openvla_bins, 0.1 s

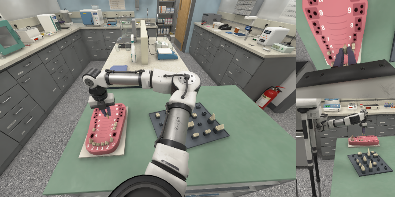R -222 83 612, 1 75 66, 98 -16 16, 13. Base. Head -3 42. Camera 609, 0 -74 -67

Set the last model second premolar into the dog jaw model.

110 134 127 130 135 135 0 128 128 128 128 128
